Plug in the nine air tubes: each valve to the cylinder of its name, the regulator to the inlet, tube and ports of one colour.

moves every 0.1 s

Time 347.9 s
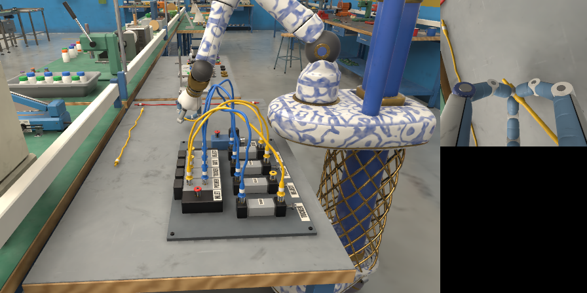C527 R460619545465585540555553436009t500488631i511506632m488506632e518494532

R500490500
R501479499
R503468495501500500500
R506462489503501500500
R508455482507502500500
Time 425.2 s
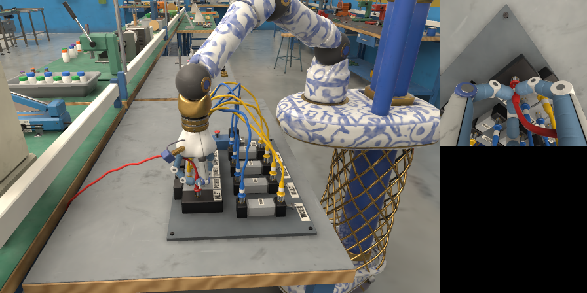C527 R482608412500600500463500593007t500491629i513504633m489504632e529511468

hold
Rt500505498
Rt500509494i477490482m521490483
R501502498t500513491i473488476m525487477
R501503498t500513490i473487475m525487476
R501504498t500514490i472487474m526487475
R501506498
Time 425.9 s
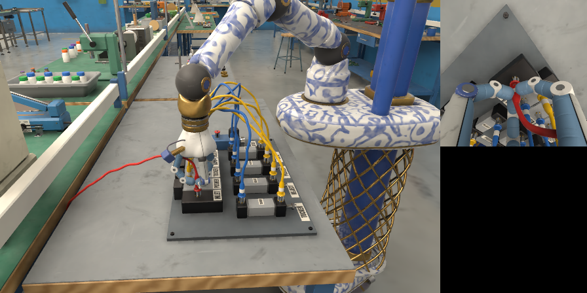C527 R482608412500600500463500593006t500492629i513505633m489505633e529511468

R501508499
R501509499m526486475
R501511499
R501513499
R501514499
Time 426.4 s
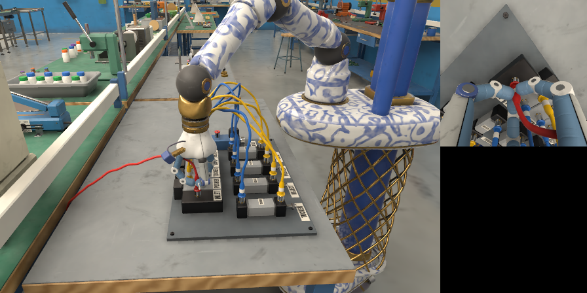C527 R482610412499600500463500593006t500492629i513505633m489505633e529512467

R501513498
R501511499
R501509499
R501506499
R501505499t500511493i474487477m524487478
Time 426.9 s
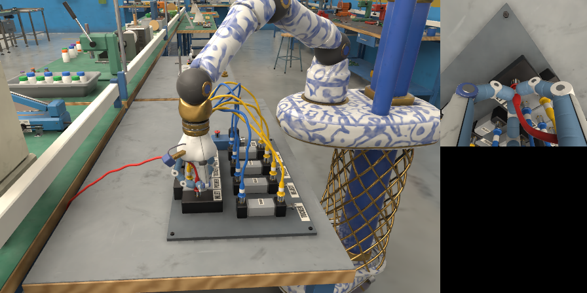C527 R482610412499600500463500593006t500492629i513505633m489505633e529512467

Rt500503498i485493488m514493488
Rt500493503i498501497m500501497
Rt500489504i503504499m495504499
Rt500488504i504505500m494505500
R500501500t500494502m494505501
R499499501500501500500i503503501m498502501
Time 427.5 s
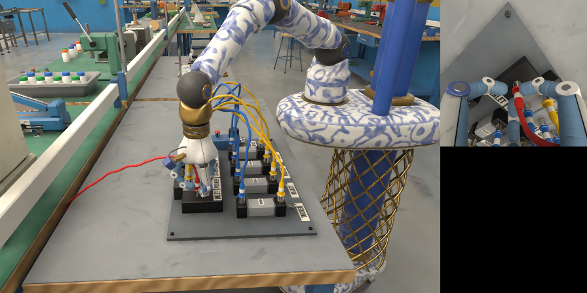C527 R482612411500600500463500593021t500481632i516509632m484509632e529513467

Rt500501500i501500500
R500498501t500496500i503502500m497501500
R500493501t500496500i503501500
R500491500
hold
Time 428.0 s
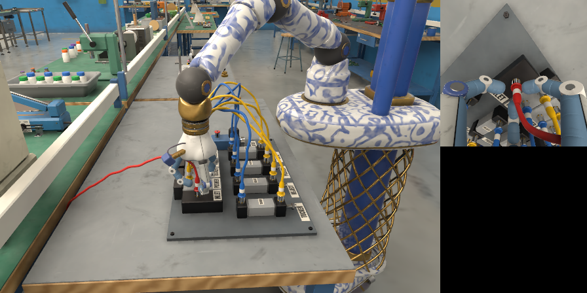C527 R482609411500600500464500593029t500477633i519511633m481511632e529511467

R500499500
hold
hold
R503497493
R507495484
R509492475
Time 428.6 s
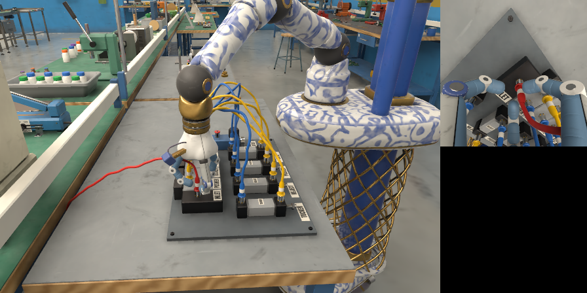C527 R483608408500600500464500593029t500477633i520511633m480511632e530512466

R508488469500499500500
R498481464499498502500
R486475463497496504500
R471471470493492508500
R459470478489489513500
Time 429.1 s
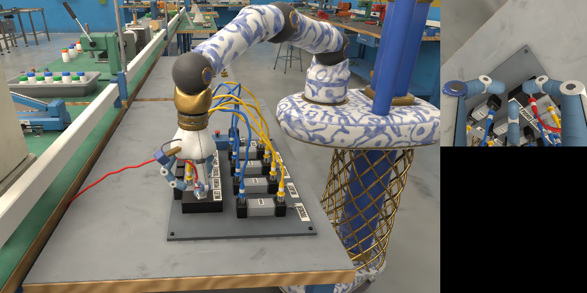C527 R479598391495600496458502591029t500477633i520511633m480511632e532523457

R450470491488488516500
R447473502491487516500
R446478515495486515500
R447483524498487514500
R451488531500488511500
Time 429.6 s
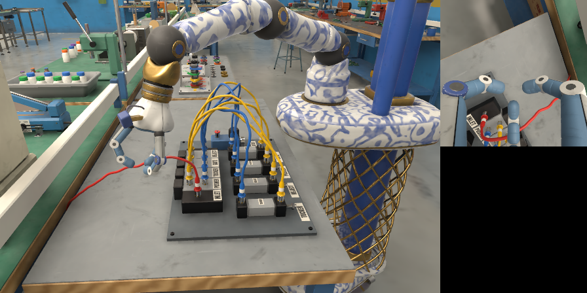C527 R451585394472594480438498578029t500477633i520511633m480511632e527521464

R458493533502490509500
R466499535502492508500
R475502534501493507500
R483504532500495506500
R489506528500497505500e495481523
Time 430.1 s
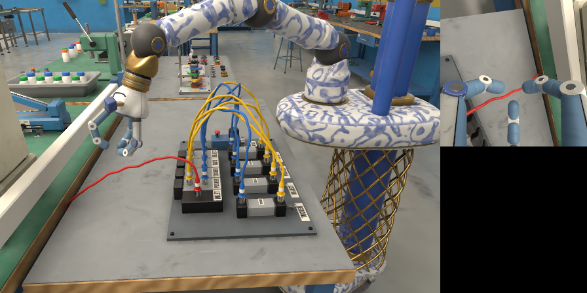C527 R435584412463590477428487568029t500477633i520511633m480511632e522514475

R493506521
R495504516500499501500
R497503509
hold
hold
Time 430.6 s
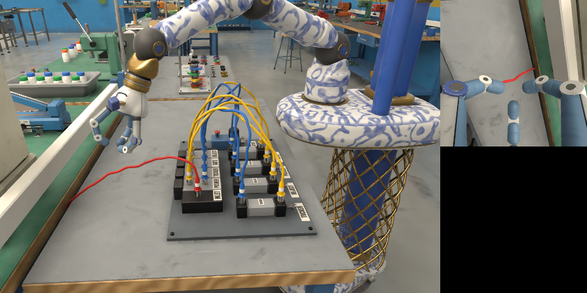C527 R433586419461589477427485567029t500477633i520511633m480511632e520511481

hold
hold
R503511505500499501500t500498500i502501500m498501500
R505524508500498502500t500492500i507504500m493504500
R499530504500498502500t500492500i507504500m493504500
R491530495t500494500
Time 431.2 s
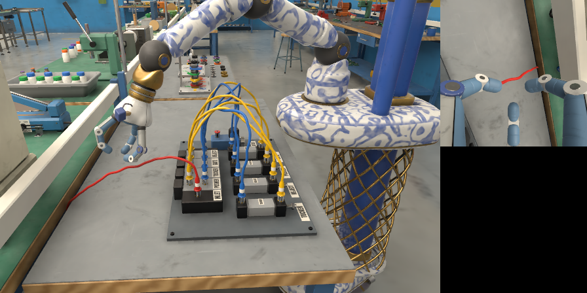C527 R433594421459588476426484565041t500471633i525514633m475514632e520512482

R487532491i503502500m497502500
R486531491
R487528493
R489525493
R493517495
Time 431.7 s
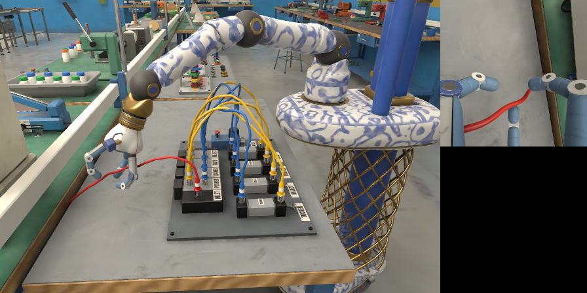C527 R427609417460588476426484565047t500468633i528516633m473516632e515530476

R496510497
R498504499
hold
hold
R500500500t500502500i498499500m502499500
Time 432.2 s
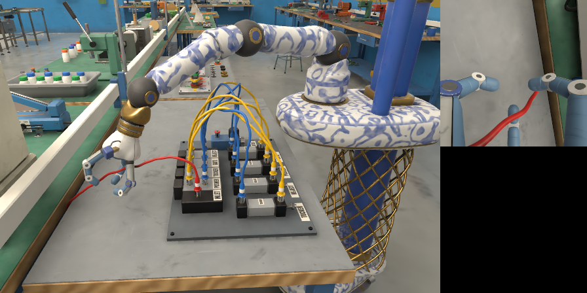C527 R426612416459588476426484565047t500469633i528516633m472516632e515534475

Rt500504500i496498500m504498500
hold
Rt500503500i495497500m504498500
Rt500506500i495497500m504498500
Ri495497500m504498500
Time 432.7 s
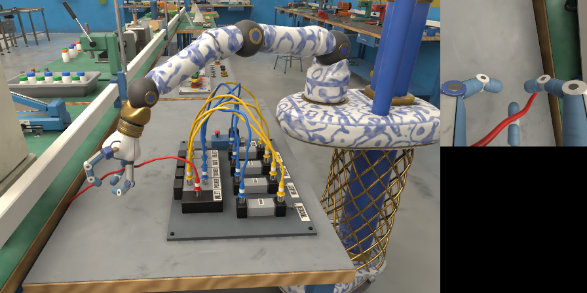C527 R425612416459588476426484565034t500475633i521512633m478513632e515534475

Ri495497500m504497500
Rt500503500i495497500m504497500
Rt500503500i495497500m504497500
Rt500503500i495497500m504498500
Rt500504500i495497500m504498500
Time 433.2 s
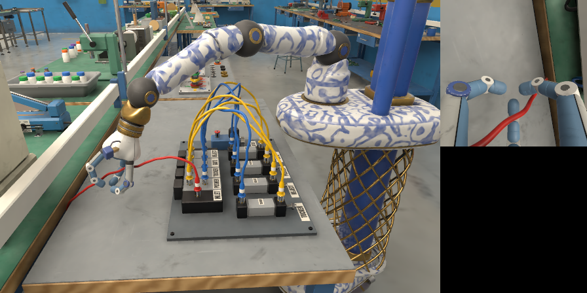C527 R425612416459588476426484565021t500480633i514508633m484509632e515534475

Rt500504500i495497500m504498500
Rt500504499i495497499m504498500
Rt500504499i495497499m504498500
Rt500504500i495497500m504498500
Rt500504500i496498500m504497500
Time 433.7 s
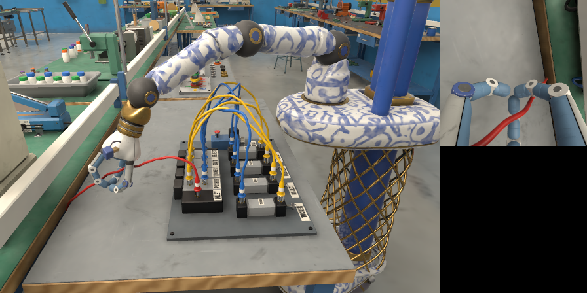C527 R425612416459588476426484565007t500487632i507504633m489506633e515534475

Rt500504500i496498500m504497500
Rt500505500i497498500m504497500
Rt500504500m505498500
Rt500505500m505498499
R500498501t500505500
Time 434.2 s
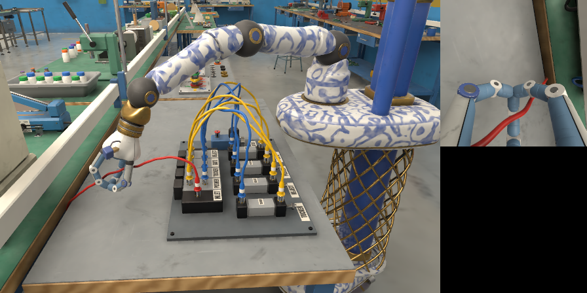C527 R425612416459588476426484565000t500492633i506503634m493504634e515534475

R501491502t500502498i495497496m504498496
R503481504t500503497m505497496
R505473505
R506469507t500503498
R506467508t500505497i491495494m508496495
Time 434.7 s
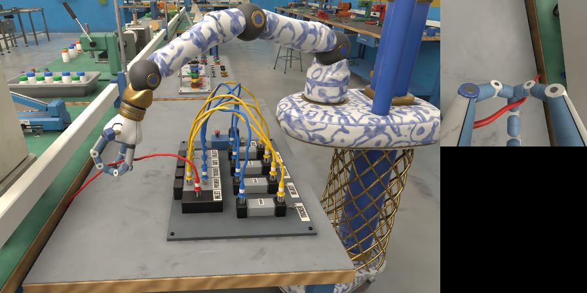C527 R428601418459588476426483565000t500492633i505503634m493504633e516524478

R506466510t500508495i488493491m511494492
R506468512500502498500i488493491
R506469514500505497500m511494492
R507470516499508496500
R507470518499510495500
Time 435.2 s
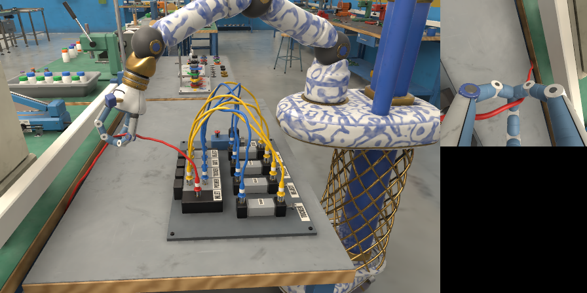C527 R431585425461589478431487571000t500493633i505503634m494503634e520510483

R507471520499512494500e505482511
R507473521499513494500
R508476525499513494500
R510479528499514493500
R510486530499515493500
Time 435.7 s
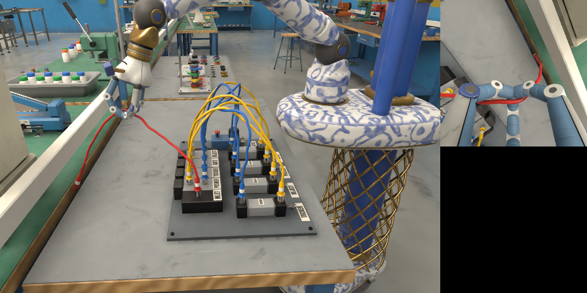C527 R436573437467593484449496586000t500492633i505503634m494502634e524500489

R510492531499515493500
R511495532499514494500
R511498533499514494500
R511501533499513494500
R511504533500512494500
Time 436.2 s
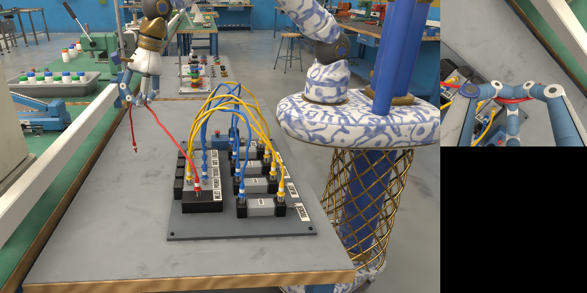C527 R442572454473596489471503596000t500492633i504503634m493502634e528491496

R510504532500511495500
R509504530500509496500
R507503525500506497500
R506503519500504498500
R503502510
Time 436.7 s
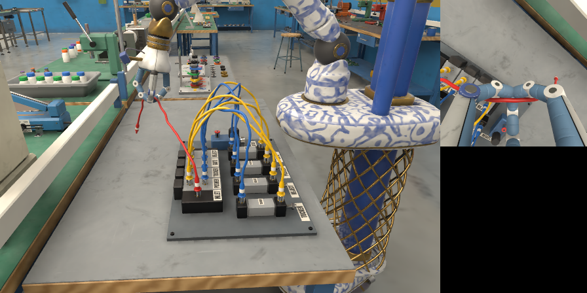C527 R447574466477597492484504599000t500493633i504503634m493502634e532487501

R501500504500501499500
R500500501
hold
hold
hold
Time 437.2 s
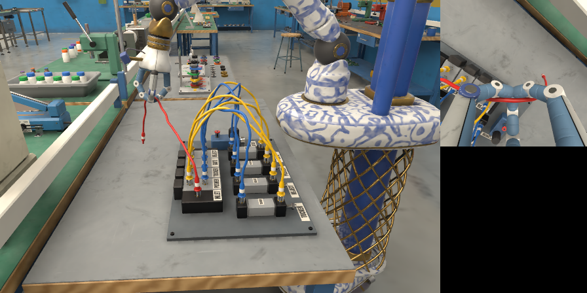C527 R447574466477597492484504599000t500493633i504503634m493502634e532487501

hold
hold
hold
hold
hold
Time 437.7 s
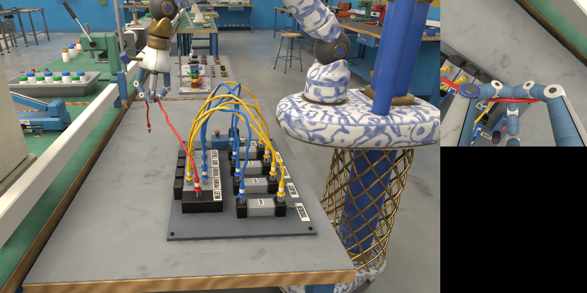C527 R447574466477597492484504599000t500493633i504503634m493502634e532487501

hold
hold
hold
hold
hold
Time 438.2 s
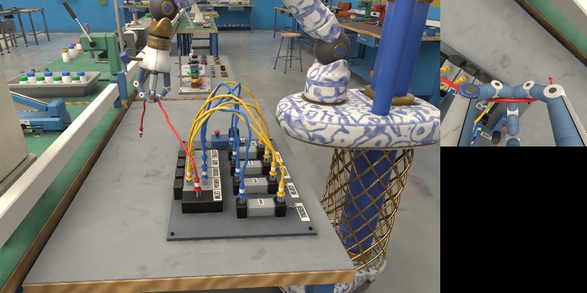C527 R447574466477597492484504599000t500493633i504503634m493502634e532487501

hold
hold
hold
hold
hold
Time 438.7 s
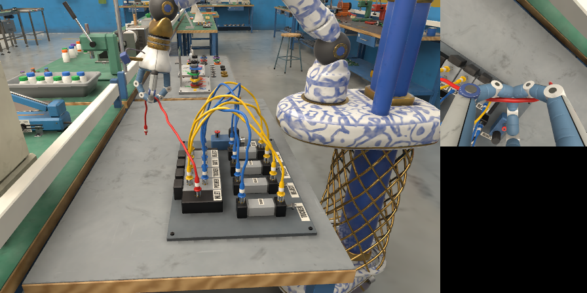C527 R447574466477597492484504599000t500493633i504503634m493502634e532487501

hold
hold
hold
hold
hold
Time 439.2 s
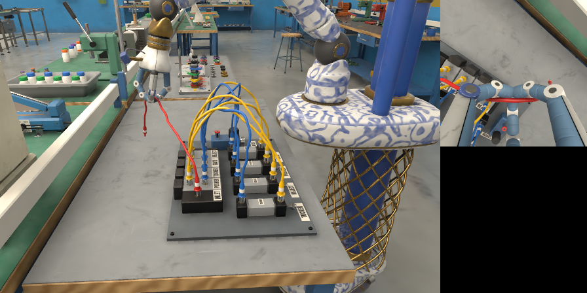C527 R447574466477597492484504599000t500493633i504503634m493502634e532487501

hold
hold
hold
hold
hold
R498507506
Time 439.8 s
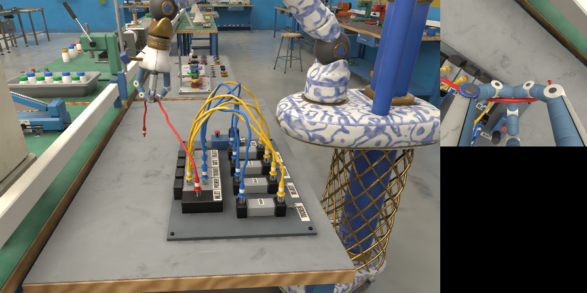C527 R447574466477597492484504599000t500493633i504503634m493502634e532487501

R496515511500501500500
R494522514
R494524514499501499500
R494527513499502499500
R495527510500502499500
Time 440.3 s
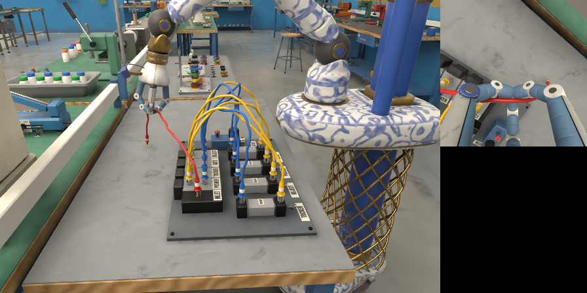C527 R444586473478597492487505599000t500493633i504503634m493502634e527491503

R497529503500502499500
R498529497e488514498
R500528492500502500500e490514495
R501527489500502500500
R502526487500502499500
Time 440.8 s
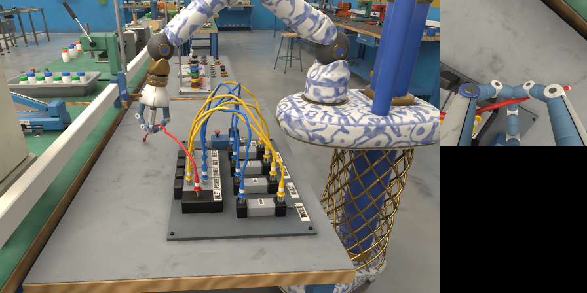C527 R443601470479598493490505599000t500493633i504503634m493502634e522498501

R502526486
R503526486500501500500
R503525486500502500500
R502521488
R501515491t500507495
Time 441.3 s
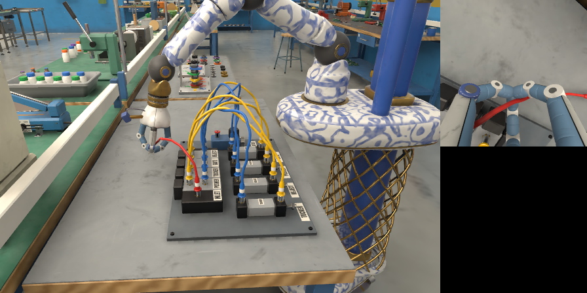C527 R444614463480598493493505600000t500493633i504503634m493502634e518506495

R501508495t500500497i497498494m504500495
R501503499t500488500i511506498m491507498
Rt500479501i520511499m482512499
Rt500480502i520511500m482512501
Ri514508501m487508501
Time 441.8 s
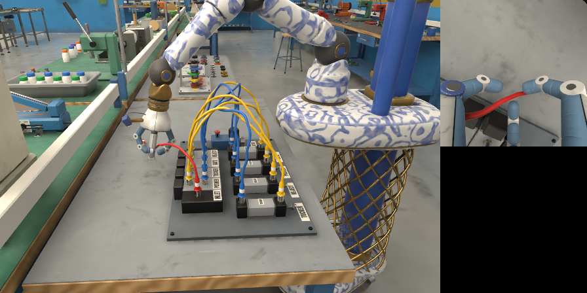C527 R444615463480598493492506600036t500472634i522513632m478513632e517507494

hold
Rt500499499
R500498500
R502488501
R505476502
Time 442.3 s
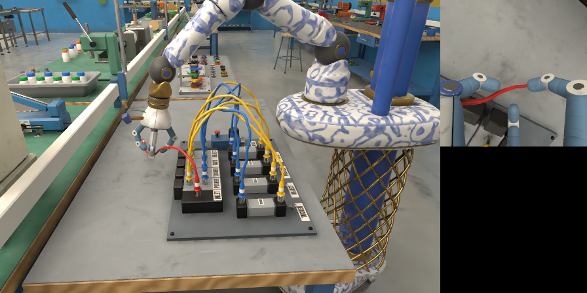C527 R445612463480598493493506600044t500470633i526515633m474515632e518506494

R507465503
R507464503
R505475502
R502491500500500499500
hold
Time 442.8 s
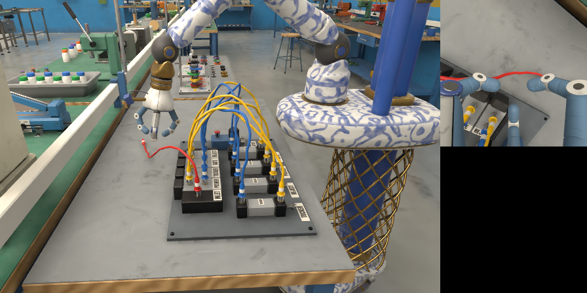C527 R447600464480598493493506600044t500470633i526515633m474515632e523497496

hold
R495498508503493500500i497499500m502499500
R491496515506484500500t500503500i495497500m504498500
R488495520509474500500
R488496520512466500500t500506500i496497500m504498500e491507513
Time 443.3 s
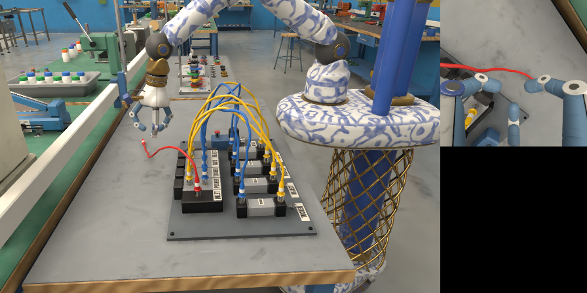C527 R444599470482598498466496594037t500473632i522513633m477513632e522499498

R489496518513463499500m503498500
R489497518513463499500t500499500m501499500
R490498516513463498500t500501499i496498498m503498498
R491499515514462497500t500501500i499500500m501499500
R492501515514462496500i498499499m502499499
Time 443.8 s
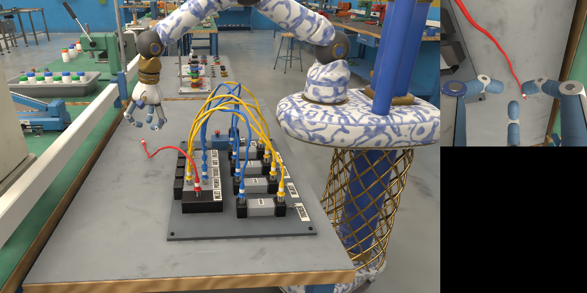C527 R439598479483598510415481548029t500476632i519511632m480511632e517503502

R492501515514463495500t500504499i495497498m505497498
R492502514514463494500t500501501i501501501m500500501
R492503513514463493500
R493505513513464492500t500499501
R494505514514464491500
